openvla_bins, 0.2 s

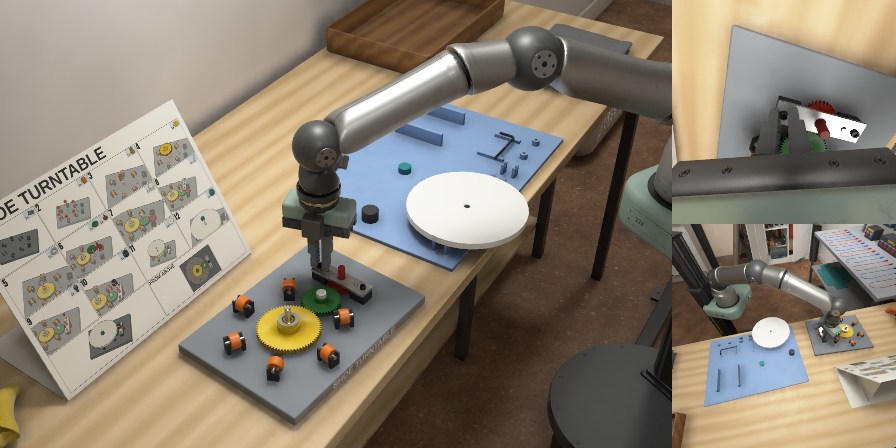R -25 59 1474, 1 79 61, 96 17 -24, 8. Base. Camera 1003, -1 -79 -61

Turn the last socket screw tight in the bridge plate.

128 128 128 129 197 181 1 128 128 128
